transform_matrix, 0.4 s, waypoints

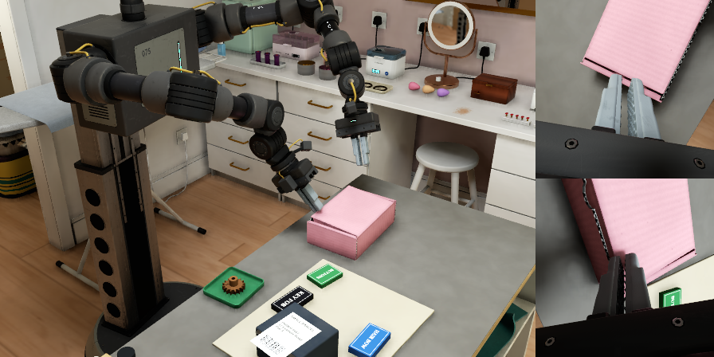R 629 -60 91, 60 10 -80, 80 -13 58, 4. L 685 113 154, 36 -43 -83, -93 -11 -35, 8. Base. Camera 1177 -1274 881, -44 77 -47, 88 48 -2
right matrix: 0.045 0.802 0.596 0.629 0.986 -0.133 0.105 -0.060 0.163 0.583 -0.796 0.091; gripper: 0.004
left matrix: -0.056 -0.931 0.360 0.685 -0.893 -0.114 -0.434 0.113 0.446 -0.346 -0.825 0.154; gripper: 0.008
base: 0.000 0.000 0.000

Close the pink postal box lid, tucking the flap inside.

right matrix: 0.154 0.848 0.507 0.638 0.986 -0.162 -0.029 -0.100 0.057 0.505 -0.861 0.086; gripper: 0.000
left matrix: -0.216 -0.841 0.497 0.684 -0.973 0.141 -0.184 0.127 0.085 -0.523 -0.848 0.118; gripper: 0.000
